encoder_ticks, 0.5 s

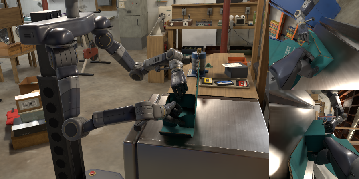R joints 46 28 -48 86 78 -66 -118, 566 -126 881, 74 27 -61, -20 96 18, 0, tips 13 43 123, 16 54 126, 6 45 62, -10 43 56, -22 42 51. L joints 34 44 -51 87 67 -79 -68, 535 83 901, 34 -8 -94, 1 100 -8, 5, tips 17 -33 123, 18 -62 125, 7 -44 65, -10 -42 58, -22 -41 52. Torso joints 558. Base. Camera 693 -1168 1438, -28 89 -36, 96 29 -5
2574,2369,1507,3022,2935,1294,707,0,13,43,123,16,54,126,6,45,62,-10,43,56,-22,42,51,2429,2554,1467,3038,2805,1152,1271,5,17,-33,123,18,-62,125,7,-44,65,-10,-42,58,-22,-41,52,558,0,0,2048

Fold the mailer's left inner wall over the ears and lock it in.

2575,2358,1505,3011,2934,1300,680,0,19,72,108,23,21,107,6,44,63,-10,43,56,-21,41,51,2454,2502,1539,2949,2984,1148,1075,0,18,-51,117,18,-43,118,7,-45,64,-10,-43,56,-22,-42,51,557,0,0,2048
